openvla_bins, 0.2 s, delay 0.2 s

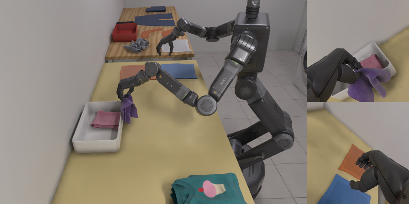R 79 -330 1727, -6 85 53, -100 -3 -6, 50, tips 15 14 124, 21 80 125, 4 79 125, -13 80 122, -28 82 109. L -154 -27 1307, -27 82 51, 96 21 17, 3, tips 13 -35 125, 22 -52 126, 4 -54 128, -13 -48 122, -28 -49 109. Base. Camera 823, -3 -85 -53

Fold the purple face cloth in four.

128 128 128 128 128 128 133 128 128 128 128 128 128 128 128 128 128 128 128 128 128 128 111 134 132 128 129 125 1 128 128 128 128 128 128 128 128 128 128 128 128 128 128 128 128 128 128
